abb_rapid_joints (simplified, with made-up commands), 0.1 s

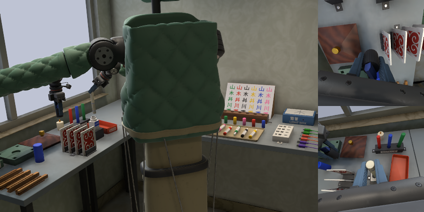R joints 60 13 -77 116 38 -68 -142, 608 290 291, 36 63 -69, 86 -51 -2, 19. L joints 1 79 -14 128 73 -87 155, 518 482 207, 0 0 -100, -90 -43 1, 34. Torso joints 875. Base. Camera -1462 374 771, 93 -22 -28, -24 -97 -5
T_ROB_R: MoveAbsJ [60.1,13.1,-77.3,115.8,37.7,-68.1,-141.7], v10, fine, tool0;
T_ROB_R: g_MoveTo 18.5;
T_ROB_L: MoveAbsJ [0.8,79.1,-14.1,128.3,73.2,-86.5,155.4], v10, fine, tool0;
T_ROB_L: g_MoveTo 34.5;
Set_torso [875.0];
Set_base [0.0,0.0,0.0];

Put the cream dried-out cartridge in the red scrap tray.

T_ROB_R: MoveAbsJ [63.2,11.9,-75.6,111.7,46.0,-73.6,-141.4], v200, fine, tool0;
T_ROB_R: g_MoveTo 14.8;
T_ROB_L: g_MoveTo 24.7;
Set_base [0.0,-0.1,0.0];
